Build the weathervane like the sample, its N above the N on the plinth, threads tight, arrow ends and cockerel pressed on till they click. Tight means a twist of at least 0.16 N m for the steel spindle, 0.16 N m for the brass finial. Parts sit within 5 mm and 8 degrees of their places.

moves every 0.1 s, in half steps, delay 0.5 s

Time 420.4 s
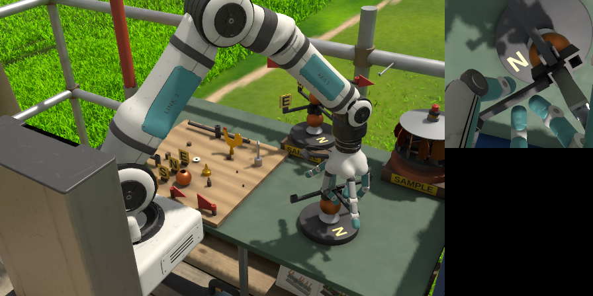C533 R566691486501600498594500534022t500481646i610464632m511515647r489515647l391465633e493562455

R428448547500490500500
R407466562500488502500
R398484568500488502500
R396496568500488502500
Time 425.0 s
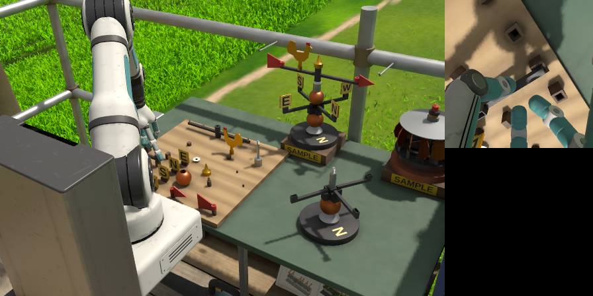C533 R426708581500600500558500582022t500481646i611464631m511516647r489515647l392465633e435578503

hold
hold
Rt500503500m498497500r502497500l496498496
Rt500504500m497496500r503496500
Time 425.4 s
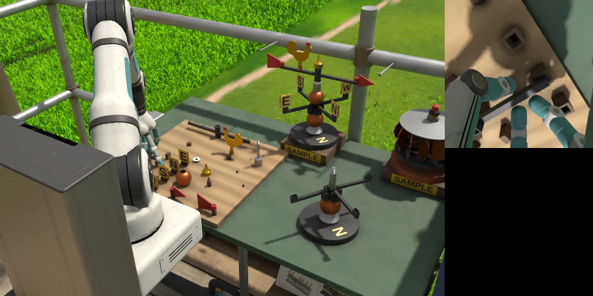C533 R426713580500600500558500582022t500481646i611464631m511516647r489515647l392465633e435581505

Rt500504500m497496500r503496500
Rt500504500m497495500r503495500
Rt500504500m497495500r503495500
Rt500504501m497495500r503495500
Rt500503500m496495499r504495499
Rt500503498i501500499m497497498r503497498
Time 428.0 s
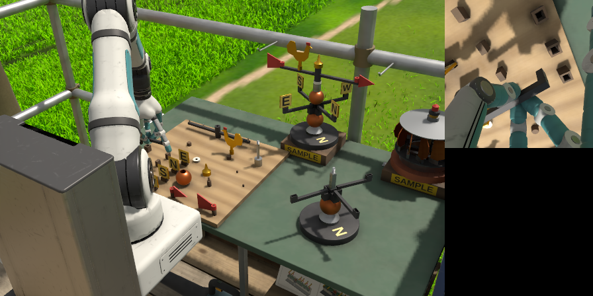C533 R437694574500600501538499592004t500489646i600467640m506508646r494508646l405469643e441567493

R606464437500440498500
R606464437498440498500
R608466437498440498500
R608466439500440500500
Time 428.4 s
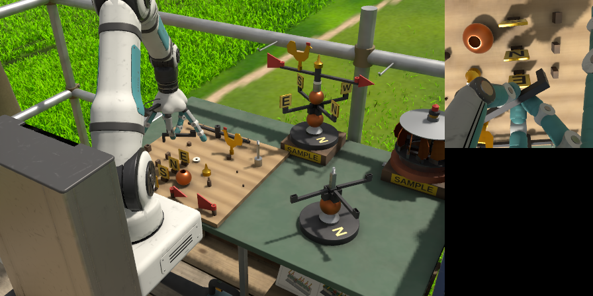C533 R457686564499600501501499600004t500489646i600467640m506508646r494508646l405469643e448560484

R609468437500440500500
R609470437500440498500
R608472437500438498500
R608472439500438498500
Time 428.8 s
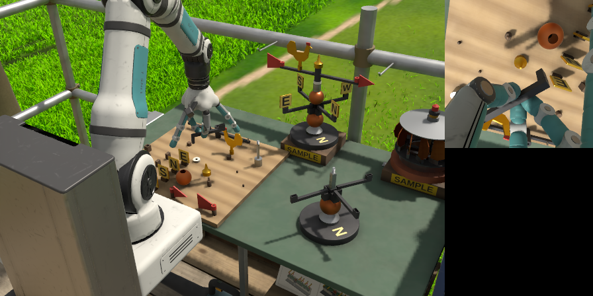C533 R483677549500600500453500588004t500489646i600467640m506508646r494508646l405469643e456553470

R610472439500440498500
R609474437500440498500
R609478437500438498500
R608482437500438498500
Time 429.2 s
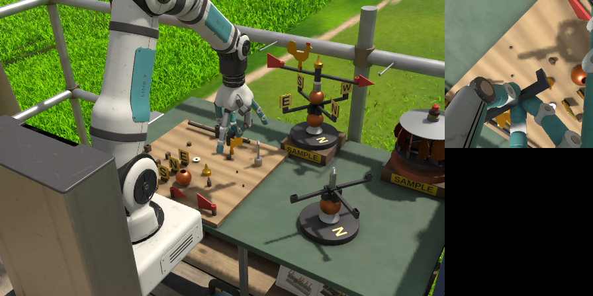C533 R504671538499600500422499563004t500489646i600467640m506508646r494508646l405469643e461551464

R606484437500440498500
R597490443500446498500
R580498453500454498500
R558508466500464500500
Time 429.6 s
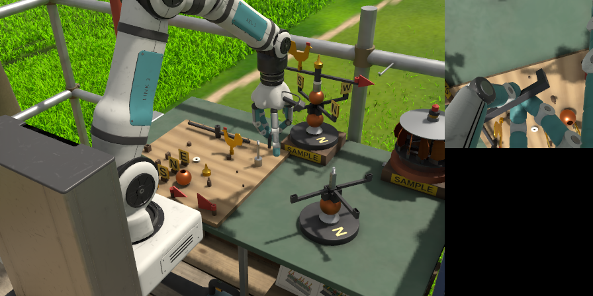C533 R528666525499600500403499522004t500489646i600467640m506508646r494508646l405469643e467551459

R536520476500478500500
R518536488500490498500
R505554495500496498500
R500566498t500516490m492489492l501500500
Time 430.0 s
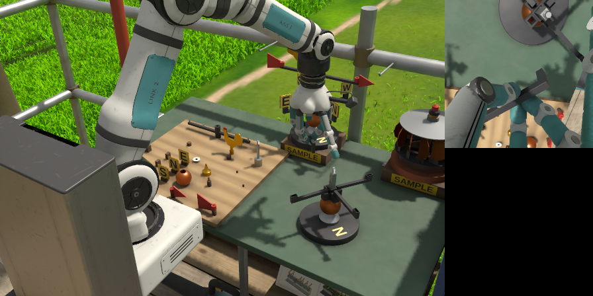C533 R552663512500600500403500476004t500489646i600467640m506508646r494508646l405469643e477554457

R498566498
R498556498
R498540498l502501501
R498522498
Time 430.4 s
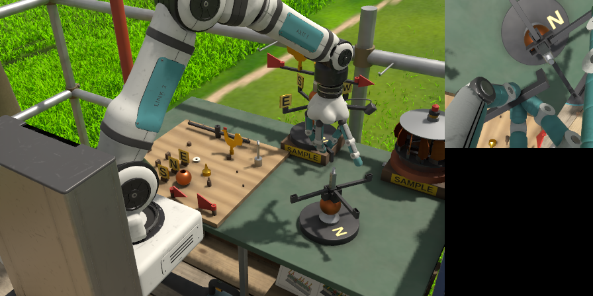C533 R557669509500600500406500466004t500489646i600467640m506508646r494508646l405469643e482556458

Rl503501501
hold
Rl503501501
hold
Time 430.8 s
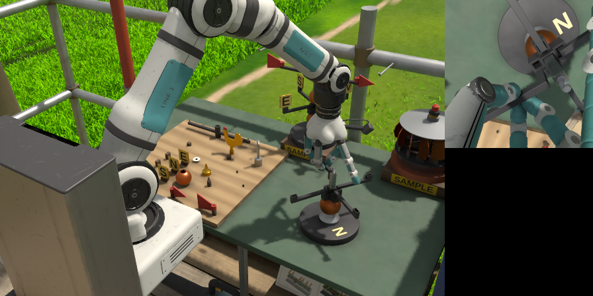C533 R557683509500600500406500466004t500489646i600467640m506508646r494508646l407470643e487561462

hold
hold
R498500498
hold
hold
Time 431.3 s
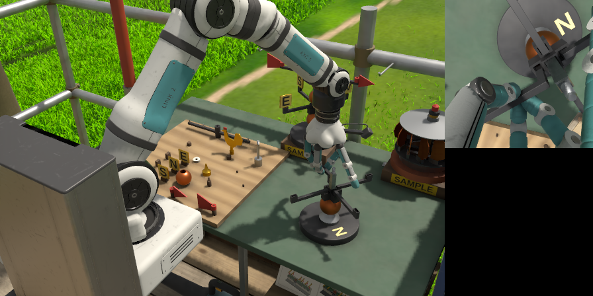C533 R557684509500600500406500466004t500489646i600467640m506508646r494508646l411471645e488561462

hold
R498500498
R498504498501500504500
R500508498
R500510498503500504500
R500510498502500502500
R500510498
R498510498
R498510498
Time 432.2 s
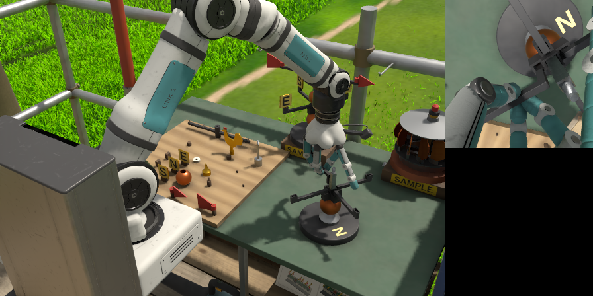C533 R557686509498600500406498466004t500489646i600467640m506508646r494508646l411471645e489562463

R500510498
R500510498
R500508498
R498510498
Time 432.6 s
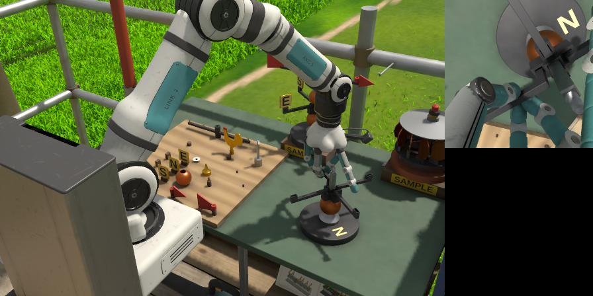C533 R557688509497600501406498466004t500489646i600467640m506508646r494508646l411471645e490563463

R498510498
R498510498
R500506498
hold
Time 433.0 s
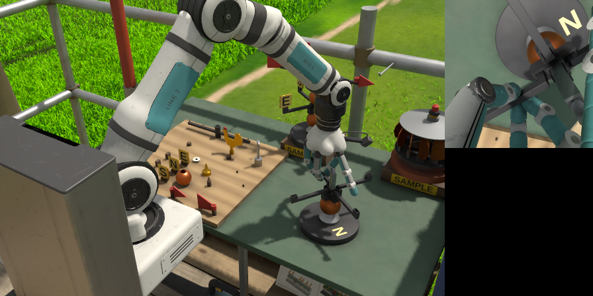C533 R557690509497600501406498466004t500489646i600467640m506508646r494508646l411471645e491564464

hold
hold
Rt500508495m496494496r504494496
Rt500499500m500499500r500499500
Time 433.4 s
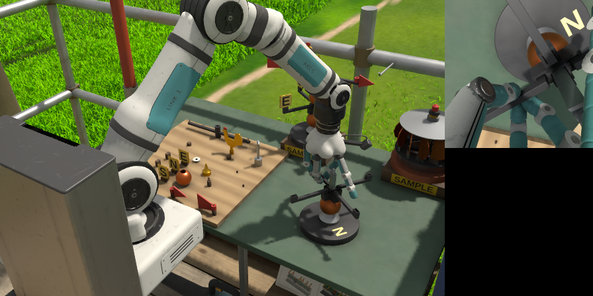C533 R557692509497600501406498466004t500489646i600467640m506508646r494508646l411471645e492565464

Rm500501500r500501500
Rm500501500r500501500
Rt500500499m500501499r500501499
R498500498m501501499r499501499
Rt500495499i501500499m503504499r497504499l498499499
Rt500492500i507498495m504505500r496505500l488496494
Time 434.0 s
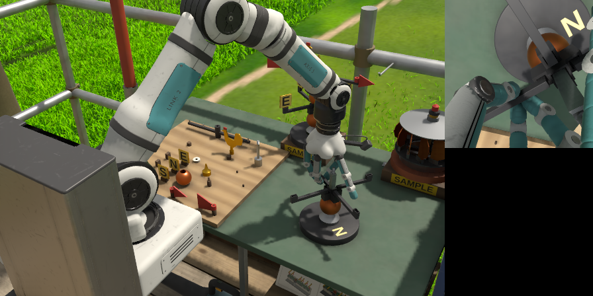C533 R557692509497600501406498466007t500487646i600467640m507509647r493509647l411471645e492565464

Rt500494501i510497492l484495491
Rt500498501m502503501r498503501l485495490
Ri507498494l489497492
Ri505498496r500501500l491497493
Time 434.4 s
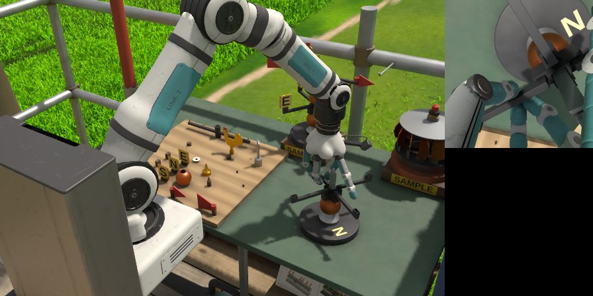C533 R557692509497600501406498466011t500486646i599468640m508510646r492510646l411471645e492565464

Rl494498495
Rl497499497
Ri502500498
R500490498
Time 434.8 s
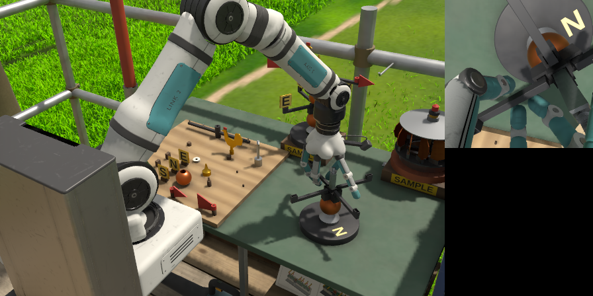C533 R557692509497600501406498466022t500480646i609465633m511515647r489515647l394466635e492565464

R500474498l497499497
R500454498i503499497l497499497
R498436498
R498432498
R494442501500498500500
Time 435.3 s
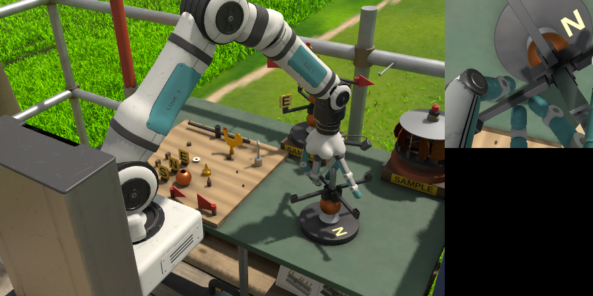C533 R557692509497600501406498466022t500481646i611464631m511515647r489515647l389464631e492565464

R480456512500492500500i502499498
R457468527500486500500
R431478543500478498500i501499499
R411488555500470498500
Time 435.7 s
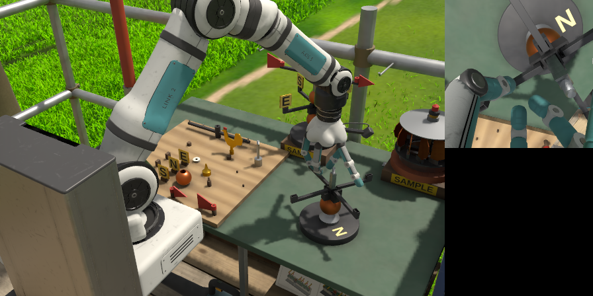C533 R557681509498600501406498466022t500481646i612464630m511515647r489515647l389464631e488561462

R401496563500468500500
R397502564500470500500
R397508564500470500500
R397510564500472500500
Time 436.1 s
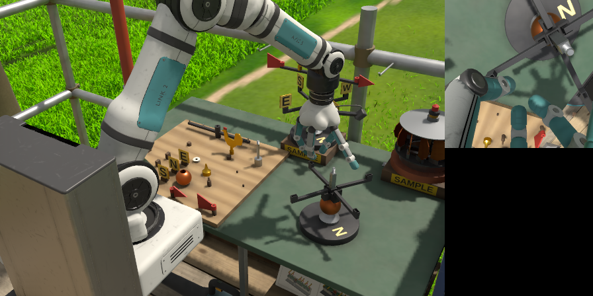C533 R548672515498600501410499456022t500481646i613463629m511515647r489515647l389464631e479556460

R397514564502474500500
R399516564502476500500
R399518564500478500500
R401522563500480500500
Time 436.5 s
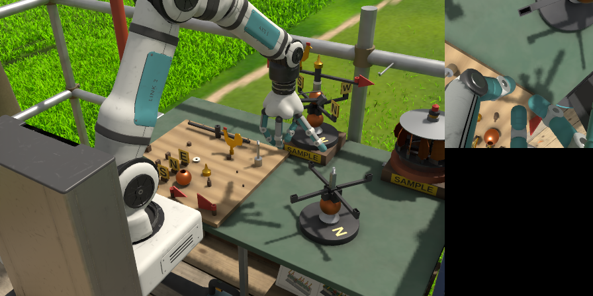C533 R529672527499600500421499439022t500481646i613463629m511515647r489515647l389464631e472554462

R401526563502484502500
R401528563502488502500
R402532561
R404536561500498500500
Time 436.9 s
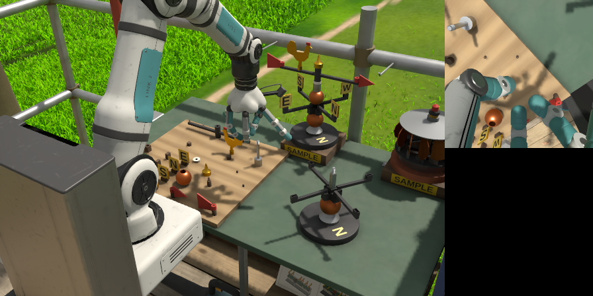C533 R503676543500600499436500423022t500481646i613463629m511515647r489515647l389464631e463554469

R410540557
R417546552
R433550542502500502500
R451550530
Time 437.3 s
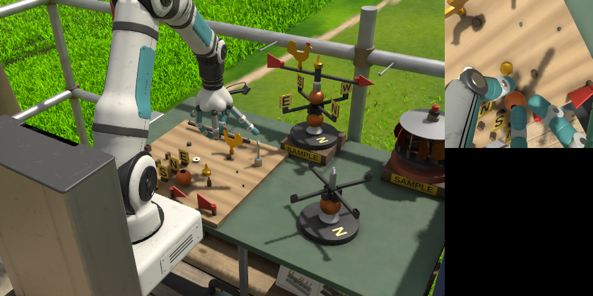C533 R481683557500600500443500417022t500481646i613463629m511515647r489515647l389464631e457557479

R471542516
R485532505
R496520499
R500506498
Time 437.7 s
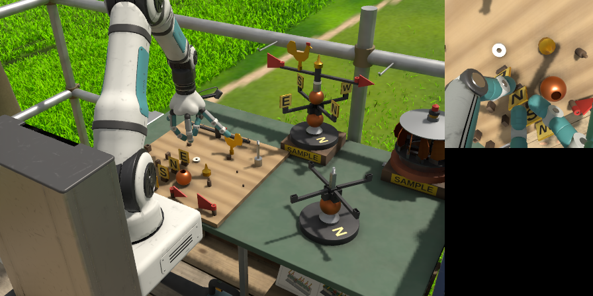C533 R463693569501600499444500417022t500481646i613463629m511515647r489515647l389464631e452565490

hold
hold
hold
hold
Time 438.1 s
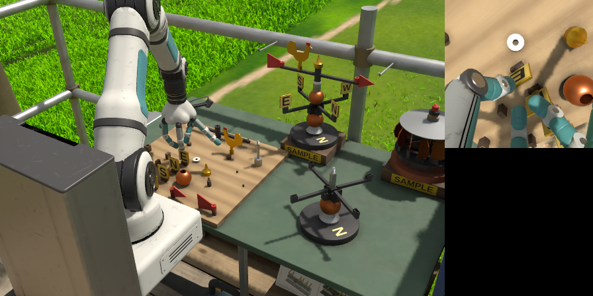C533 R459700572500600500444500417022t500481646i613463629m511515647r489515647l389464631e450569495

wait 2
R503510495500502500500t500501499m499499499r501499499l499499499
R503524495500504500500t500506497i498501502m496495497r503495497l500499500
R504532497t500501500i500501500m499499500r501499500l499500499
R502530498t500505498i498501502m497496498r503496498l500501500
R500524498t500509495i496501504m495493495r505493495l503502503
R500518498t500498501i501499499m502502501r499502501l499499499
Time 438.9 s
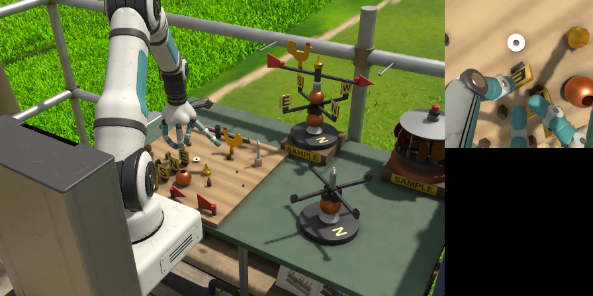C533 R459701572500600500444500417022t500481646i613463629m511515647r489515647l389464631e450569495

Rl498499498
Rt500493504
hold
Rr499501501
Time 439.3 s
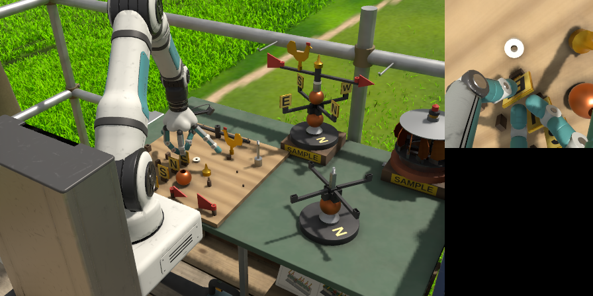C533 R459707572500600500442500418013t500485644i612464630m508511645r491512645l389464631e451573499

hold
Rm500501500
Rt500503500m498498500r502497500
Rt500505500m497497500r503496500
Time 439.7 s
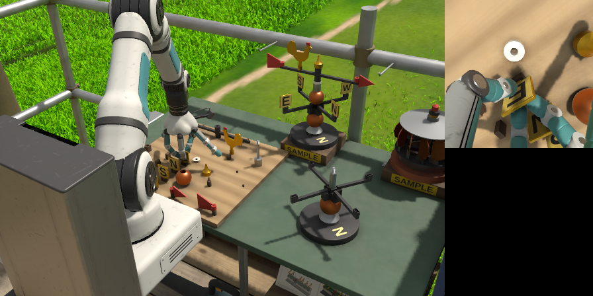C533 R459709572500600500442500418019t500482646i612463629m511514646r490514646l388464630e451573499

Rr503496500
Rt500505500m497496500r503495500
Rt500505500m497496500r503495500
Rt500505500m497496500r504495499
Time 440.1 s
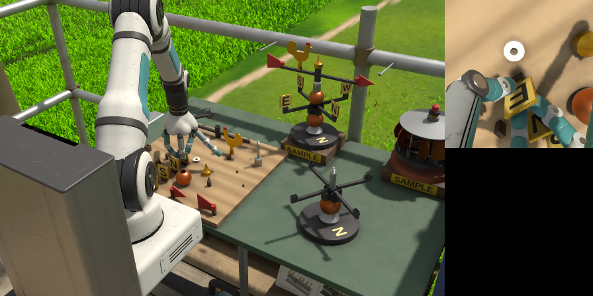C533 R459709572500600500442500418020t500482646i613463629m511514646r489515647l389464631e451573499

Rt500505500m497496500r505494501
Rt500500499m496495501r505495502
Rt500503498m497498498r503497497
Rt500506496i498501502m495495495r505494493l501500500
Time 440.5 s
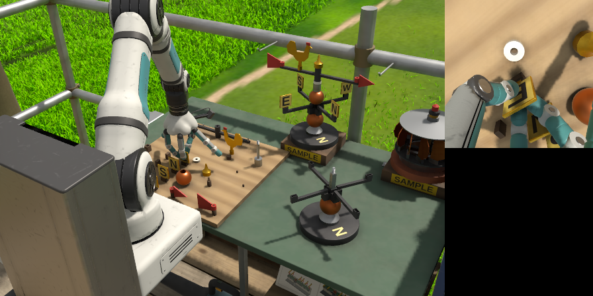C533 R459709572500600500442500418009t500488647i613463629m508511647r493510647l389464631e451573499

Rt500511494i495502505m494493493r507492491l504501503
Ri493503506m493493493r507492492l506502505
Rt500510495i493502506m493492494r507491493l505502504
Rt500509495i494502505l503501502
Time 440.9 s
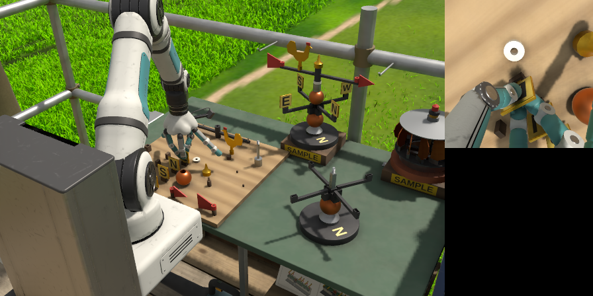C533 R459709572500600500442500418004t500490647i613463629m507508649r494508651l389464631e451573499

Ri494502505l502501501
hold
hold
R501484496
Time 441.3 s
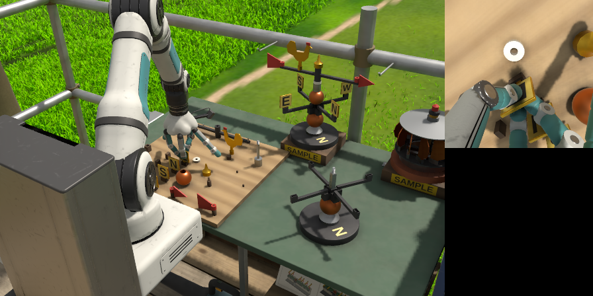C533 R459709572500600500442500418002t500492646i607465634m506508647r494507648l397466637e451573499

R501466496
R501454496
R505450493500504500500
R521448473500518500500
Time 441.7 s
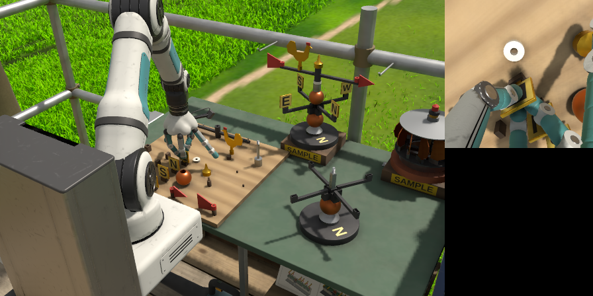C533 R459709572500600500442500418002t500492646i602467639m506508647r494507648l403469642e451573499

R539450453500534500500
R558450433500548500500
R569452420500556500500
R574456415500562498500
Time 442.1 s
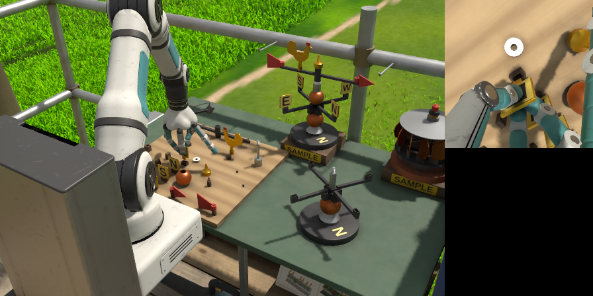C533 R459703571500600500442500418002t500492646i600467640m506508647r494507648l404469643e451570496

R576460413500564498500
R578462411500564498500i499500500m492492494r507492494l496499497
R578464411502564498500
R578468411502566498500
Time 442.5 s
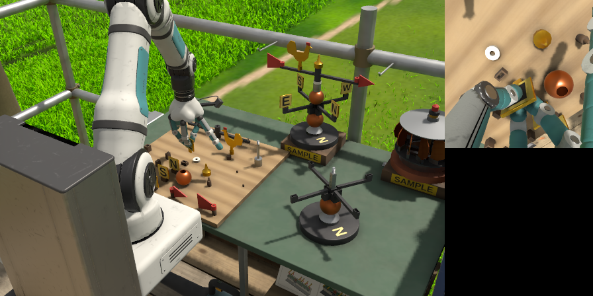C533 R467692563500600500425500434002t500492646i600467640m506508647r494507648l404469643e453562486

R580470410500566500500i496501502r508492494
R580472410500566500500i494502503m492491493
R579472408500566498500
R579474408500566498500i495502503
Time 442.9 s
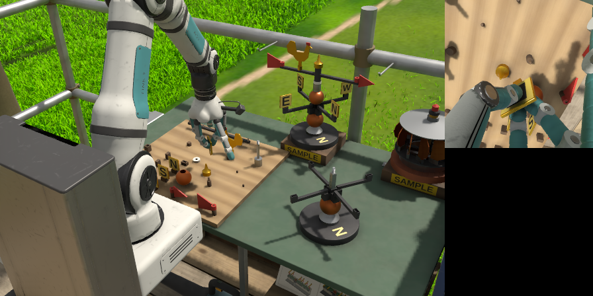C533 R486682542501600501402501481002t500492646i599468640m506508647r494507648l405469643e458551467

R581478408502566498500i495502503
R581482408502566500500
R580486410500566500500
R575492417500560498500
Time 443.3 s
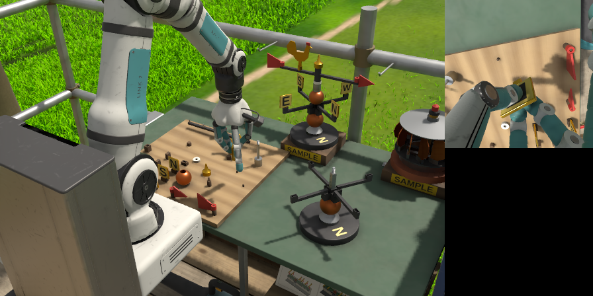C533 R503676523502600501405501531002t500492646i595469642m506508647r494507648l405470643e459547454

R566498425500552498500
R551508442502542498500
R535518460500530500500
R518522478500516500500
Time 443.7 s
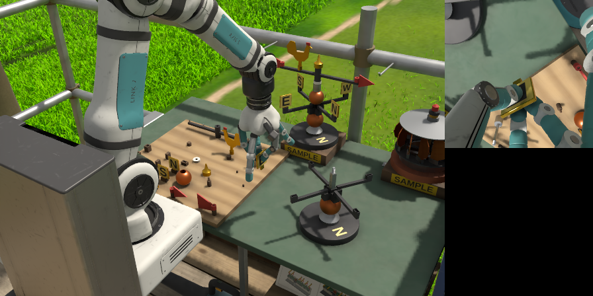C533 R521672504502600502431500573002t500492646i590471645m506508647r494507648l405470643e460546447

R506522491
R499514496
hold
hold
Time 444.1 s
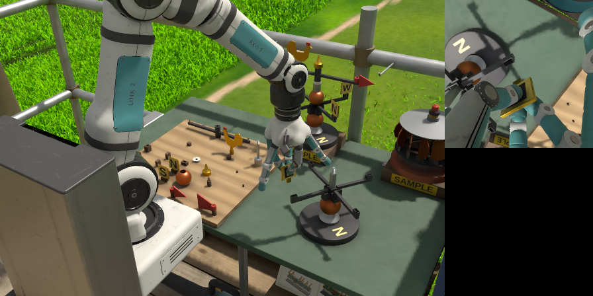C533 R534672490503600502462500592002t500492646i589471645m506508647r494507648l405470643e464547445

hold
hold
hold
Rt499508495m491491492
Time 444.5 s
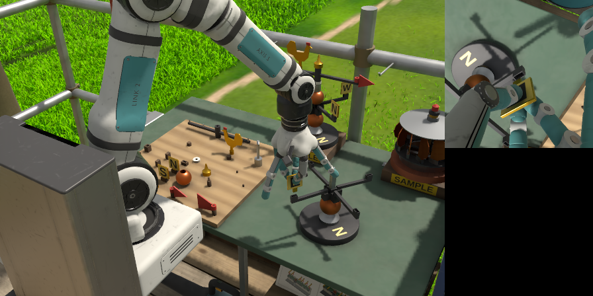C533 R535676488503600502466500594002t500492646i589471645m506508647r494507648l405470643e466547446

R498500500
hold
R500500498
hold
R499502496
R499506496500498500500
R499508496502496502500
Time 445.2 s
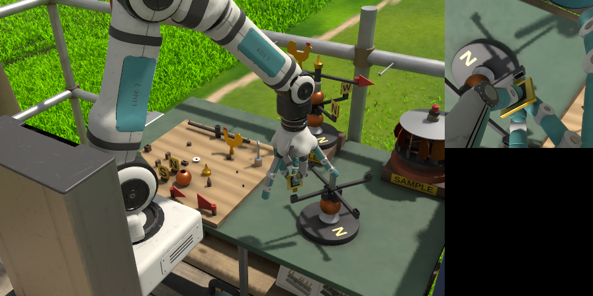C533 R535676488503600502466500594002t500492646i589471645m506508647r494507648l405470643e465547446

R499510496
R499510496
R500510498
R500510498
R500510498
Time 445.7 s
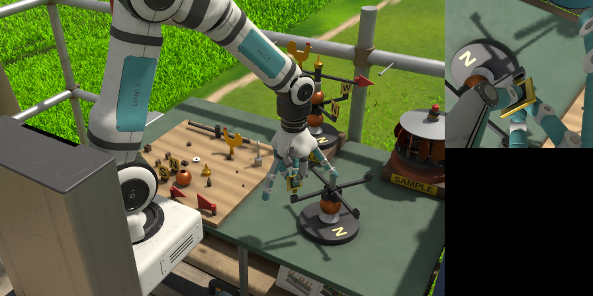C533 R535677488503600502465500594002t500492646i589471645m506508647r494507648l405470643e466547446

R500510498
R500508498
R498506498
hold
